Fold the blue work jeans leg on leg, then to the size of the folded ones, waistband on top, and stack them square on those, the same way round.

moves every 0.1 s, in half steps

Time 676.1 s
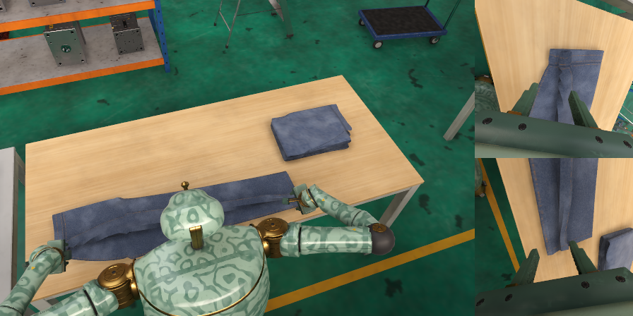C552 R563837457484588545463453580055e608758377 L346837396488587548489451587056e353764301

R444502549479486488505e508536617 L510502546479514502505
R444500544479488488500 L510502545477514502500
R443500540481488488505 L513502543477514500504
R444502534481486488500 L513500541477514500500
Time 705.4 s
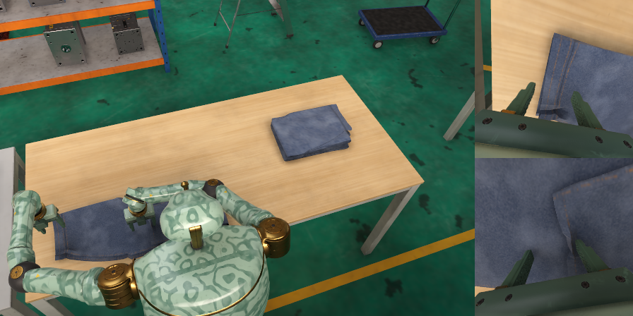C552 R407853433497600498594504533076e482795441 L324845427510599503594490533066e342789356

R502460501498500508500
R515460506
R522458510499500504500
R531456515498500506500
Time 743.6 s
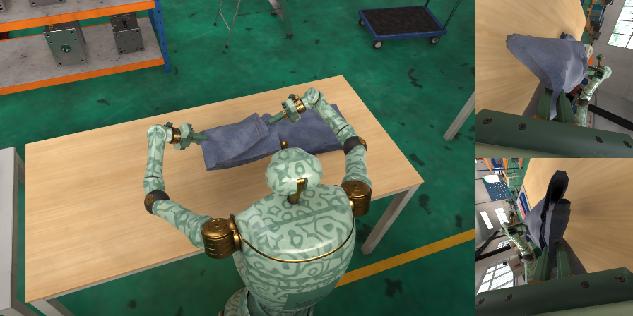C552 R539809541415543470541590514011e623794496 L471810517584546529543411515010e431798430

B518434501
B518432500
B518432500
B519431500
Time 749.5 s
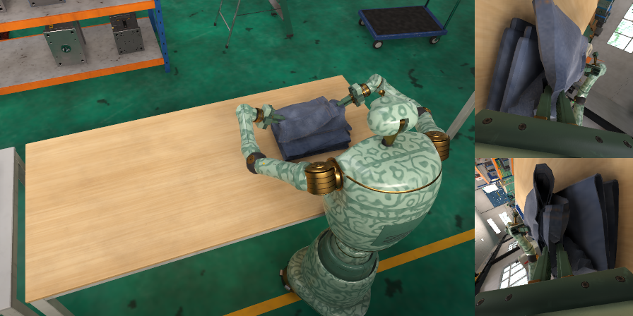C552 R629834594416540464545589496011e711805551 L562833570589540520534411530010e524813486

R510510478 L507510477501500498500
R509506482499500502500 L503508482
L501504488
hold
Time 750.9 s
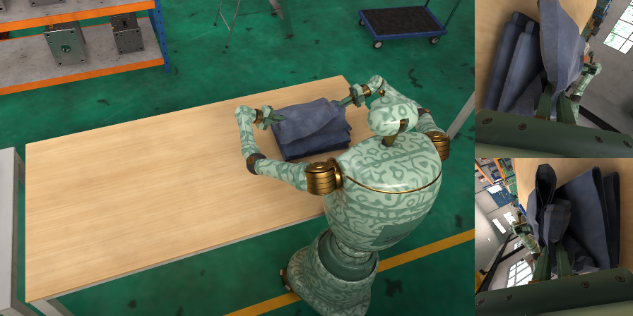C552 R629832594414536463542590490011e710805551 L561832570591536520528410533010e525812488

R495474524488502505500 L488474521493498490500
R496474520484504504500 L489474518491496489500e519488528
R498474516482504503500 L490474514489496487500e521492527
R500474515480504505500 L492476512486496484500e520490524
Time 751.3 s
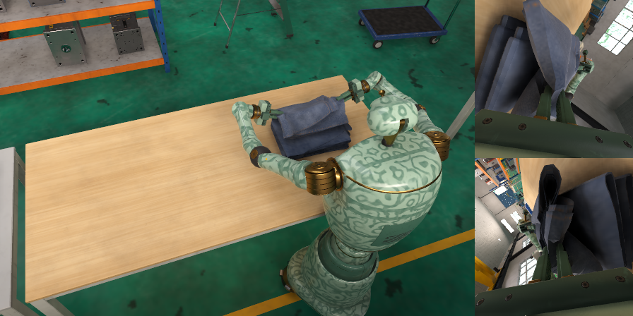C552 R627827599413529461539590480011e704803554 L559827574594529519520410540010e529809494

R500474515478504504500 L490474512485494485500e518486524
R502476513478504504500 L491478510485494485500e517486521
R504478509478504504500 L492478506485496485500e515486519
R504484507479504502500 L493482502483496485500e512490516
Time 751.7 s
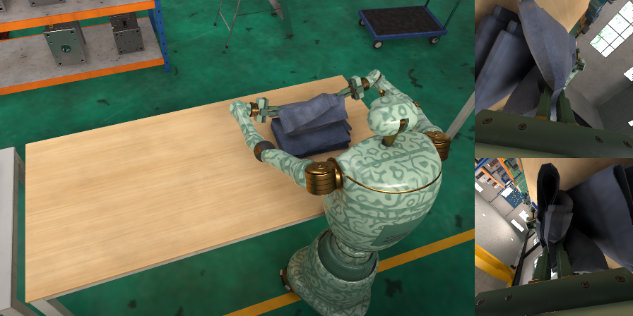C552 R627823601411521460536586465011e698800555 L558823577596521520509414550010e533807499

R505486505479504502500 L493488502483496487500e511492512
R506488502477504500500 L494490498480496488500e509492511
R506492500476502497500 L497492497478498490500e507490510
R507492498476502495500 L497492497480498490500e507488510
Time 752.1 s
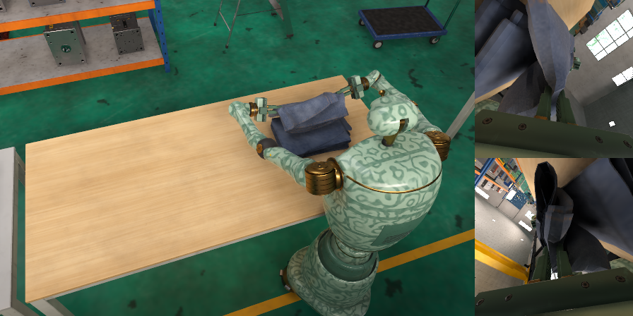C552 R626822602410516459536580452011e694799556 L558822578597516520501420560010e535805502

R507494498478502496500 L495494496482498491500e507490510
R507492498482500497500 L495494495483500493500
R506494500486500498500 L497494495487500494500
R506494500
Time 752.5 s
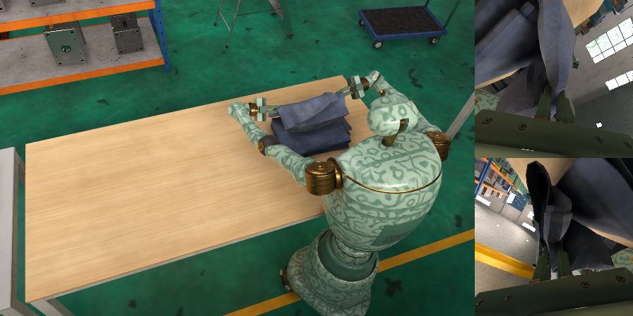C552 R627822602410513458538571441011e692799556 L558821578597513518496429570010e537803503

R507494498496500499500 L495496496
R507494498
hold
hold
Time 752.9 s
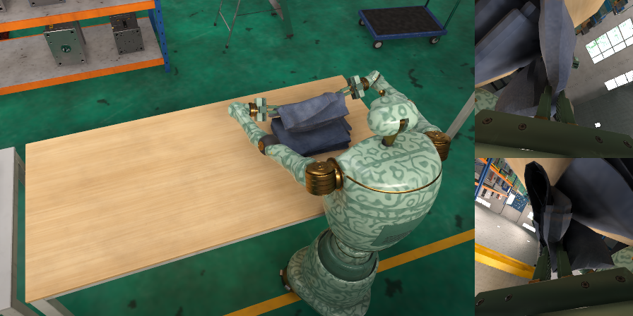C552 R627822602410513458538570440011e692799556 L558821578598512518496429571010e537803504

hold
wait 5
R505490497504498499500 L497492495501502504500
R504486493509496498500 L500488494506504510500
R505484491514494496500 L503484490509506513500
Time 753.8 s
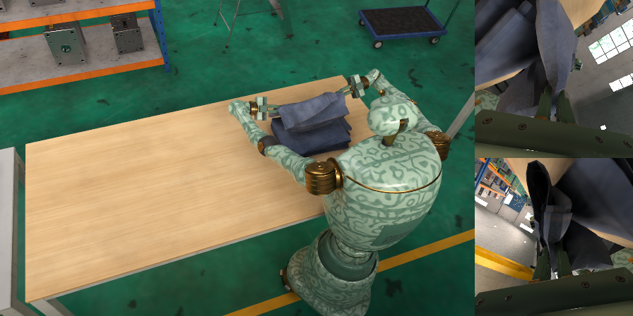C552 R626820601411517457541573445011e694798556 L558820577597517517501427569010e536803503

R503482488518490495500 L507480490512508516500
R502480486521490493500 L507480490514510516500
R501480484523490492500 L507480490513512518500
R501480484523488492500 L512480489515512519500
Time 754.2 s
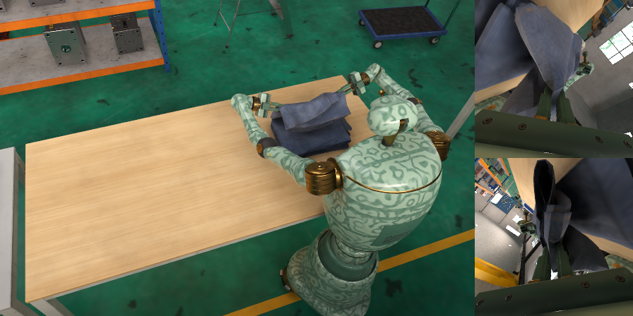C552 R626818599415527454547578459011e699796557 L560817576595527512514422561010e535805502

R499480483523488492500 L512480489515510521500
R499482481525490493500 L512484489513508520500
R499482481525492493500 L512482489515508521500
R499480483524494490500 L512482487514508523500e499508496
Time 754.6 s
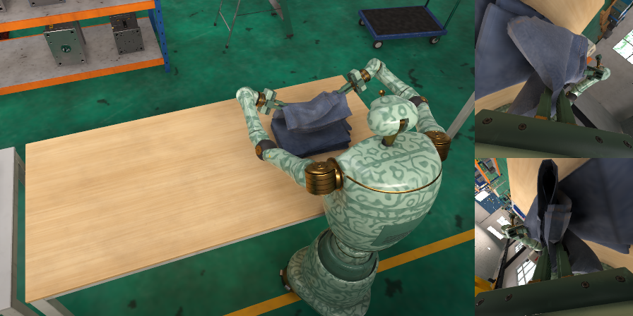C552 R626815596421541455555581477011e704794557 L563814574591541510530419551010e534806500

R499480483524494490500 L512482487512506522500
R499482481524494490500 L512484489513506520500
R498484479524494490500 L512484487512506522500
R498484479524494490500 L515484485512506522500
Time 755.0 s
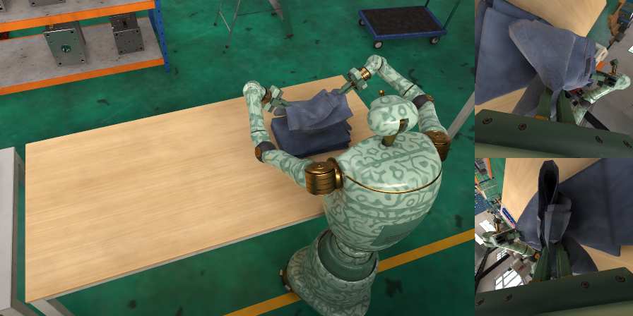C552 R625811592427556461562578496010e709791556 L566811571582556512548422540010e533808499

R500484479524494490500 L515484485512506522500
R499486481524494490500 L514486487513506520500
R499488481522494490500 L512488487513506520500
R499490483517496492500 L510490486510504517500
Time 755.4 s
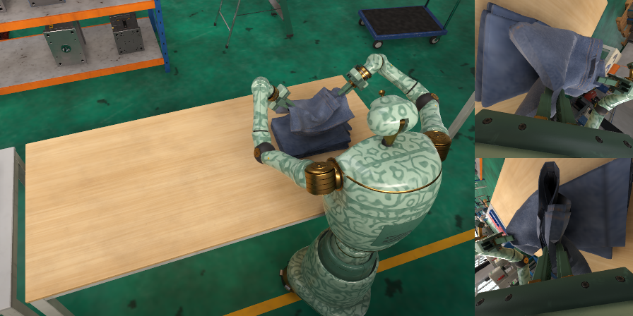C552 R624809588433567469568573511010e713788556 L569809568572567515561427531010e532808498

R498490485512496495500 L509490490507504512500
R500492492507498498500
hold
hold
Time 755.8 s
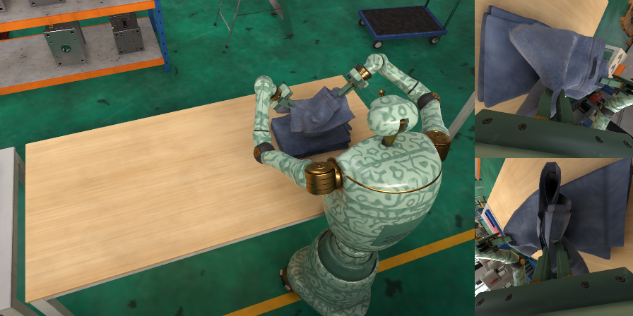C552 R624808586434569471569571514010e714787556 L570808568570570515564429529010e532808497

hold
hold
hold
L499496496
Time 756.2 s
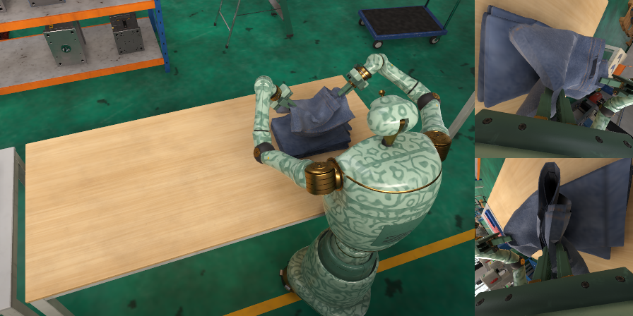C552 R624808586434569471569571514010e714787556 L570808568570569515564429529010e532808497

hold
hold
hold
hold
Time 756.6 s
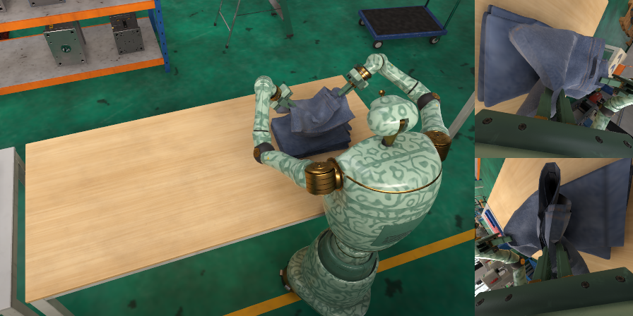C552 R624808586434569471569571514010e714787556 L570808568570569515564429529010e532808497

hold
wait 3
R501500496503498497500 L501500496501500502500
R500506492504498495500 L505504495500500506500
R497508489502498494500 L508508494498502508500
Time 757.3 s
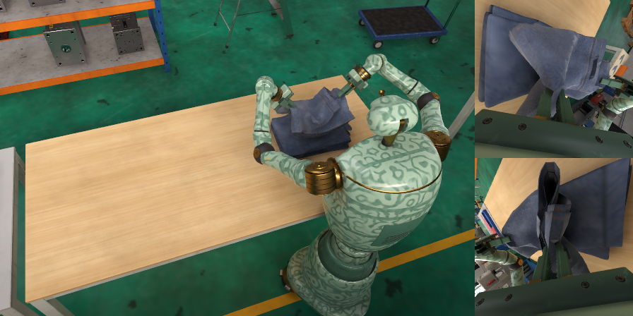C552 R624809586435571472570570515010e713787556 L571809567569571515565430529010e532809497

R498510487502498492500 L510510493498502508500
R496512486503498490500 L511512491498502508500
R496512486505500491500 L511514491497502510500e508506502
R498512487505500491500 L510512493497502510500
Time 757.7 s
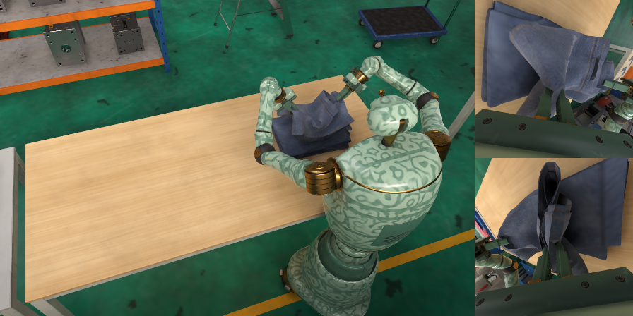C552 R622813583441576473575564517010e713786556 L573813566564576512570435530010e533810497

R499512487502498492500 L510510493497500510500
R497508489502498494500 L508508494498500508500
R496506491502500494500 L506506493498502506500
R500502494
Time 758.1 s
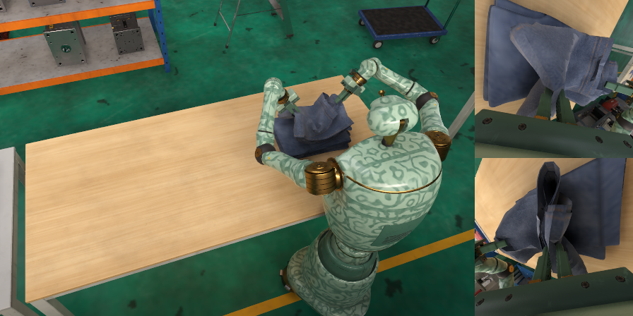C552 R622815581444579474577561518010e712786556 L575815565560579511574440530010e533810497

R501498496501498498500 L501498498
hold
hold
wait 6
R503498497
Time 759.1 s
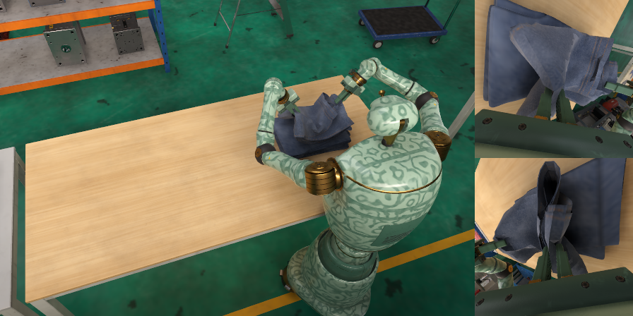C552 R622815581445579473577561519010e712786556 L575815565560579511574439530010e533810497

R504500493 L502500492
R506504487 L504504485502500501500
R507508481502500501500 L506508479
R508510479 L506510479501500502500
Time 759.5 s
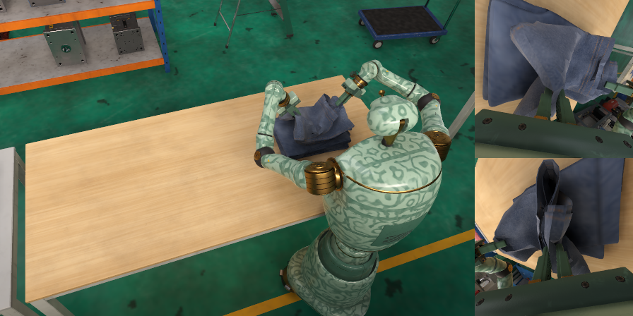C552 R623817579444579474577561519010e714788555 L576817562560579512573439530010e532812495

R507514483502498501500 L505514483
R504518487502498501500 L503518488502502501500
R502520492504500501500 L502520492504502499500
R503520497503500503500 L501522496504500499500
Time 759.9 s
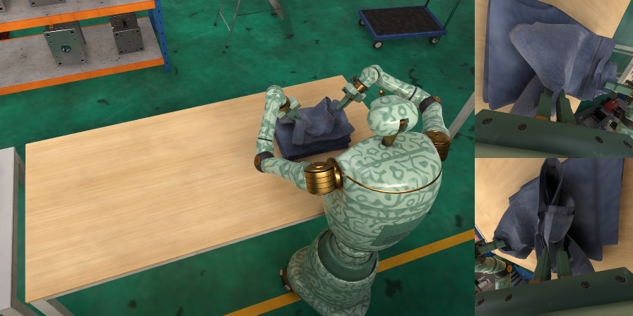C552 R624822576444579476577561520010e717790554 L577821560560579514574438528010e533816492

R502516499503500503500 L499518498504500499500e515524492
R502512499503500503500 L499514498e512518493
R500506500
hold
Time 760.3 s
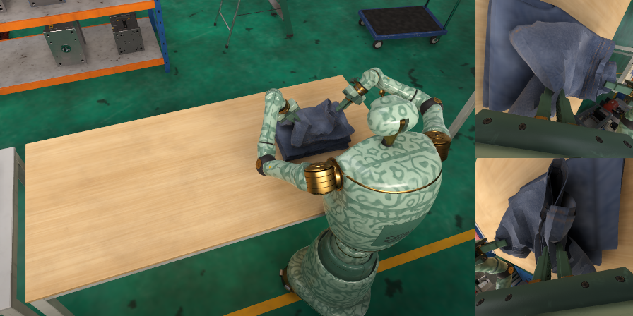C552 R624824577442578477575562521010e718792553 L576824560561578515573438528010e535820490

R501500498
hold
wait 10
R499492504498500499500 L499492504
R497484510 L497484510
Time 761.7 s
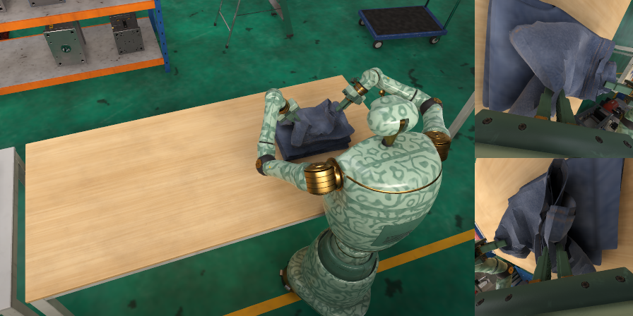C552 R624824577442578477575562521010e718792553 L576823560561578515573438528010e535819491

R496476513498498501500 L494476513499500498500
R496470515496498501500 L492472514497500497500
R499466512494500500500 L492466512497500497500
R502462509496500501500 L494462507497500497500
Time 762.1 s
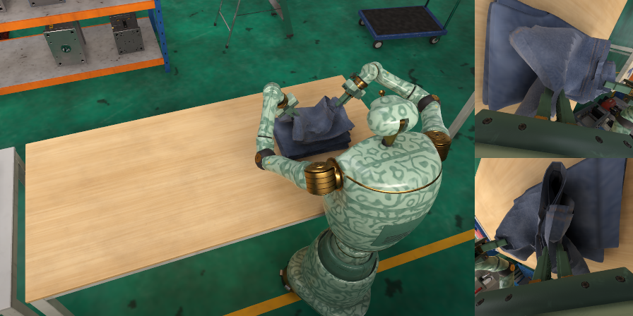C552 R623818580442577473575563519010e714789555 L575818564562577513572437529010e533814495

R505456505497500503500 L494456500497500495500
R508450500496500505500 L491452495498500491500e488478505
R509458498494500507500 L492458491500500492500
R509468496494500507500 L496468491500500492500
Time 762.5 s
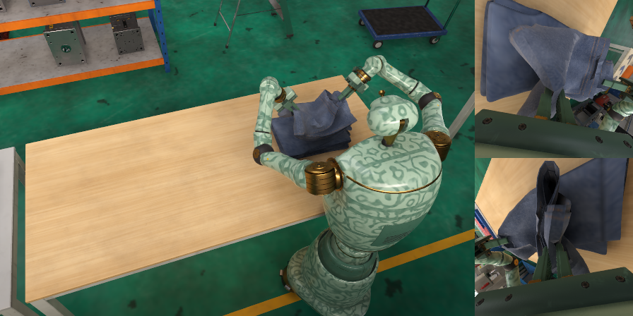C552 R624809581439574471573566516010e715786555 L573809563566574512568434530010e531809496

R509482490 L499482487
R509494482 L505492483
R509500476500500500500 L509498476
R510500472 L510500472
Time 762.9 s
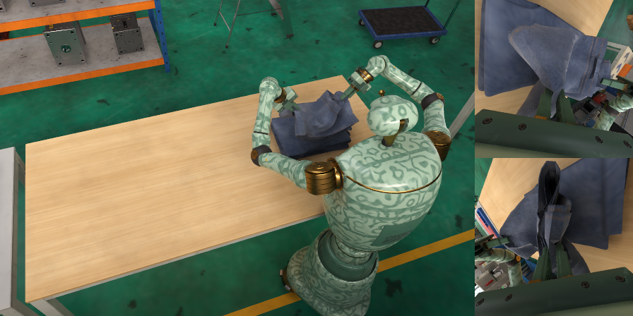C552 R626808578438573470572568515010e718786554 L574807560568572512567432530010e528809494

R510500472 L508502473
R508500477 L507502477500500500500
R506500487 L504500487
L502498494
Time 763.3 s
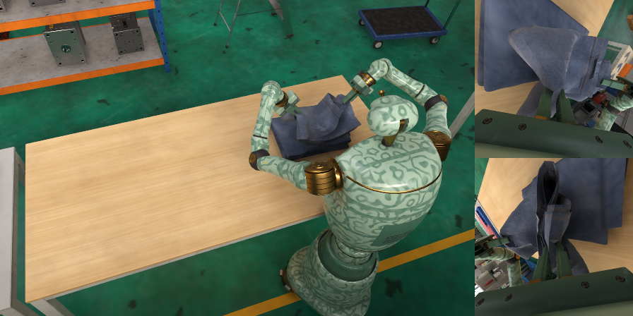C552 R627808574438572470572568515010e721787553 L576808555568572513567432531010e527811491

hold
hold
hold
hold
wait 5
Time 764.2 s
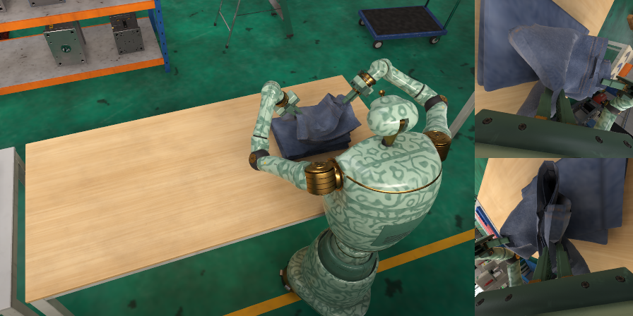C552 R627808574438572470572568515010e721787553 L576808555568572512567432531010e527811491

R504504495 L502504494
R505512489 L503512490502500501500e507518491
R506520487502500501500 L502520486e508526488
R505524489 L504526487
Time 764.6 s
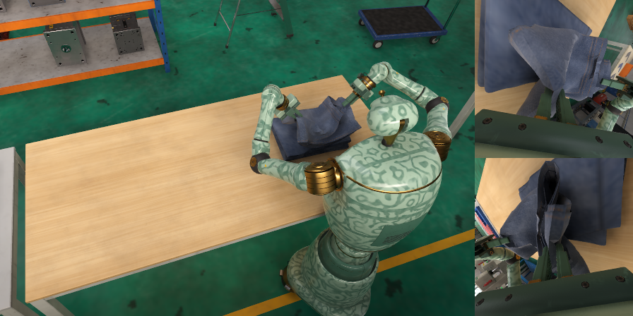C552 R628812572438573471572568515010e723789552 L576812553568572513567432530010e528815489

R505526491502500501500 L503526490502500501500
R504526495 L500524494
R502522499502500501500 L499522498504502501500
R501520504503500503500 L497520503
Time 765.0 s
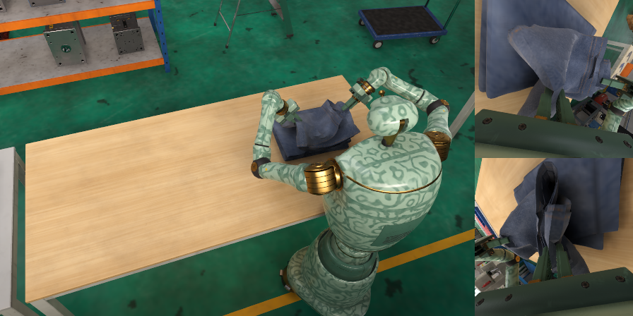C552 R628818571437573472572568516010e724792550 L576817553568572514567432529010e529819486

R499518512505500504500 L493518509504500501500
R498516516 L492516514506498500500
R496514520503500503500 L489516516
R498516520505500505500 L489518516504500499500e520514504
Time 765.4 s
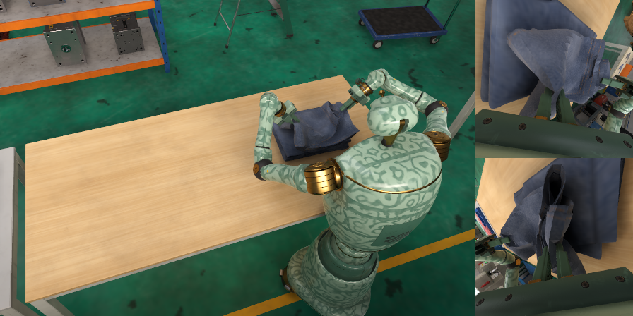C552 R628822575435572474570570518010e723794550 L574822556568571517567430527010e532822486

R499516518504500507500 L489516516507500498500
R501516517504500507500 L490516514507500498500
R501514517502500507500 L488516511507500498500
R499514516503500505500 L488516511505500495500
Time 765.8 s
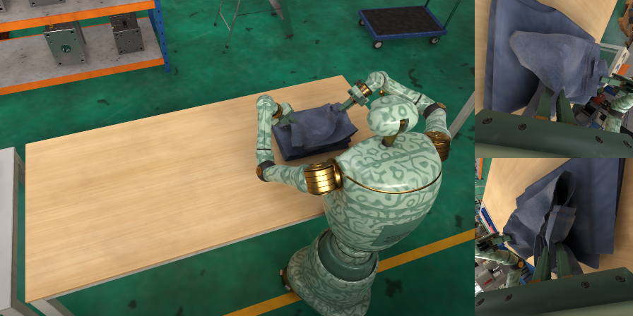C552 R628826579432569475566573519010e723796550 L572826559570569520565428523010e535825486

R500512515503502505500 L491512510505500497500
R501508511503502505500 L492510506504500499500
hold
R500500500
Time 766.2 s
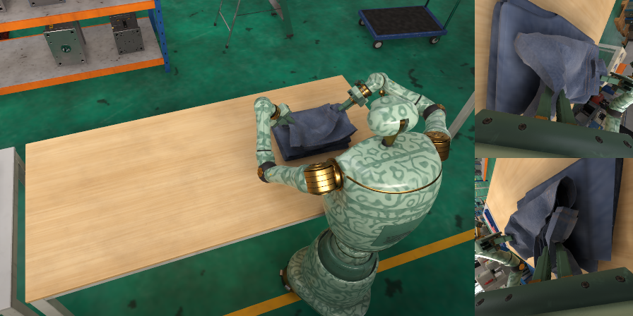C552 R628828581430567476565574519010e723798549 L571828561571568521564426522010e537826486

R500500500
hold
hold
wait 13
R500496500507498504500 L500498500509500498500
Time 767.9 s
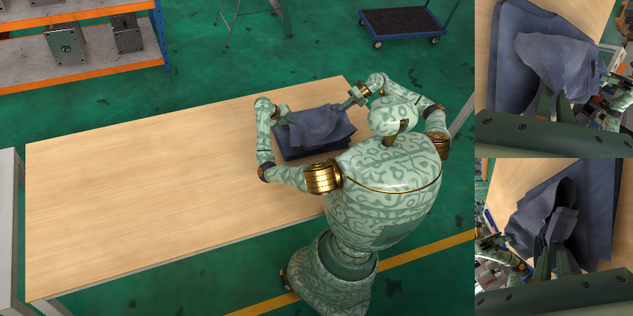C552 R628828581430567476565574519010e723798549 L571828561571568521564426522010e537826486

R500494500514498510500 L499496502517500499500
R502492501519498514500 L498494499523502500500
R504492501522498517500 L498492499529502500500e529528485
R502492501526498520500 L498492499533502501500e538534484
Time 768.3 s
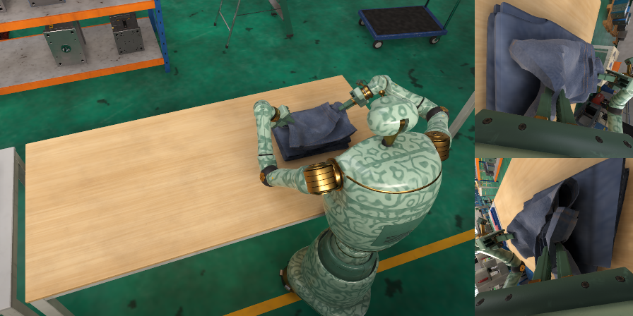C552 R628827581424563483557576530010e727800546 L570827561571563531564423509010e541831483

R503494503528498520500 L500494500533502501500
R503494503529498521500 L498494499534502499500
R501492502529498521500 L498494501535502500500
R502494501530496519500 L498496499534504504500
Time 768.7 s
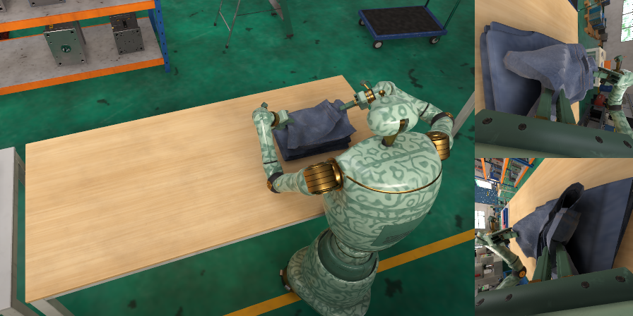C552 R628826582417555493547576545010e732803541 L570826561572554543563423491010e549838480

R504496501530496519500 L498496499534504504500e544522490
R501496502530496519500 L498496499536504504500
R502496501531496517500 L498498499536504506500
R502498501531496515500 L498498499534506505500e543514496
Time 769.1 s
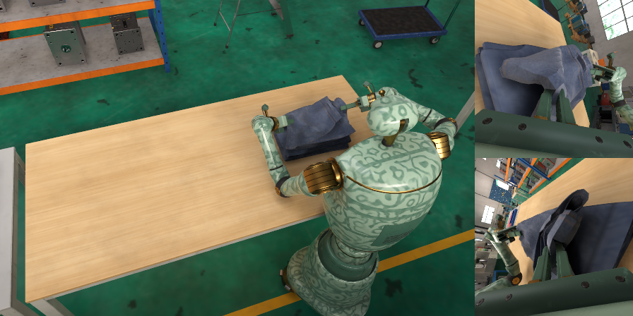C552 R629825582410544502535570562010e736807536 L569825561572543554565430470010e558842477

R502498501529496515500 L498500499532506505500
R502498501523496513500 L498498499526504503500
R502500501518498511500 L499498498520502502500
R502500501510498507500
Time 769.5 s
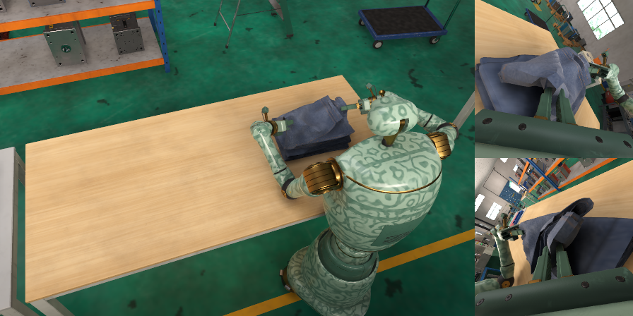C552 R629826583406533507526559577010e737811533 L568825561573533561566441453010e564844476

hold
hold
hold
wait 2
R501494498496500499500 L501496498496500499500
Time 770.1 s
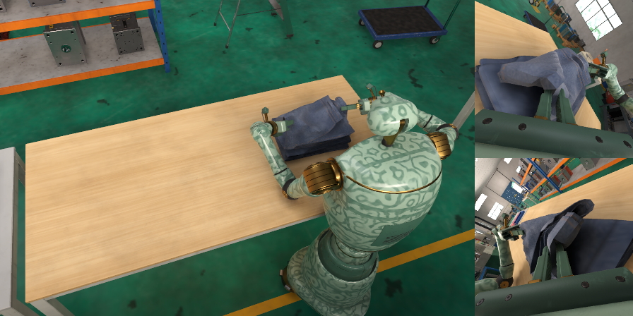C552 R629826583405532507525558577010e737812533 L568825561572532561566442453010e565844476

R501490496488500497500 L499492498489500495500
R503490497483500495500 L497488497483500493500
R505488497477500493500 L497486495479500492500e469490506
R507486498473500494500 L498488493476500489500e465488505
